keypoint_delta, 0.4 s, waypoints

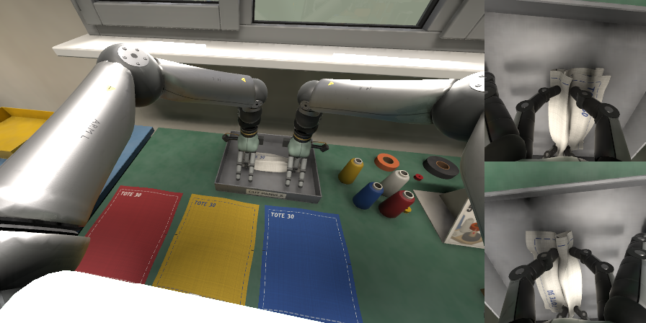R 201 542 458, 1 100 0, -16 0 -99, 15, tips 0 -19 145, 23 101 131, 0 14 147, -23 103 129. L 23 544 486, 0 100 0, 16 0 99, 14, tips 0 17 145, 23 -102 129, 0 -14 147, -23 -103 129. Base. Camera 1373, 0 75 66, 100 0 0

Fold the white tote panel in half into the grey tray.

R500500500498500488502500512t500506500i500503497m500492500r500500500 L500500500498500487502500513t500492500i500500500m500508500r500500500 B500500500
